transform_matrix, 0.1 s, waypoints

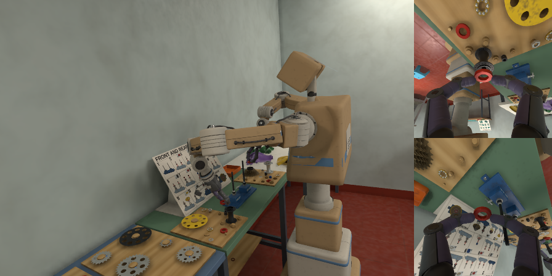R 399 -142 959, 31 31 -90, -70 71 0, 25, tips 0 -22 130, 0 19 130. L 340 284 915, -21 -38 -90, 87 -49 1, 25, tips 0 22 130, 0 -20 130. Base. Camera -199 1174 1426, 54 -81 -20, -84 -53 -11
right matrix: -0.637 -0.705 0.313 0.399 -0.635 0.709 0.307 -0.142 -0.438 -0.003 -0.899 0.959; gripper: 0.025; thumb: 0.000 -0.022 0.130; index: 0.000 0.019 0.130
left matrix: 0.440 0.874 -0.207 0.340 0.786 -0.486 -0.381 0.284 -0.434 0.005 -0.901 0.915; gripper: 0.025; thumb: 0.000 0.022 0.130; index: 0.000 -0.020 0.130
base: 0.000 0.000 0.000

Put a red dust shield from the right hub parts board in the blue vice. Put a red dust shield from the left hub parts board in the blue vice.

right matrix: -0.586 -0.758 0.286 0.399 -0.682 0.652 0.330 -0.121 -0.437 -0.002 -0.899 0.981; gripper: 0.010; thumb: 0.000 -0.018 0.128; index: 0.000 0.014 0.128
left matrix: 0.436 0.877 -0.201 0.352 0.792 -0.481 -0.378 0.256 -0.428 0.005 -0.904 0.934; gripper: 0.011; thumb: 0.000 0.016 0.127; index: 0.000 -0.010 0.126
base: 0.000 -0.001 -0.001
